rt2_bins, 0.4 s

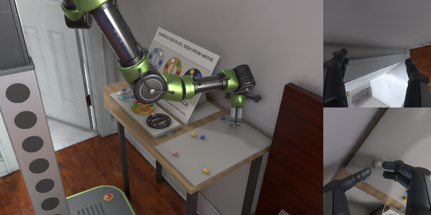R 607 -217 33, 0 0 -100, -60 -80 0, 22, tips 0 -20 129, 12 19 131, -12 19 130. L 452 762 259, 41 63 -66, -16 -66 -73, 126, tips 0 75 145, 12 -74 147, -12 -74 147. Base. Camera -102 -991 749, 38 75 -54, 89 -45 -1

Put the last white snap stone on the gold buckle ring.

0 127 128 126 128 128 128 210 128 128 128 128 128 128 128 128 128 128 128 128 128 128 128 0 128 128 128 128 128 128 128 128 128 128 128 128
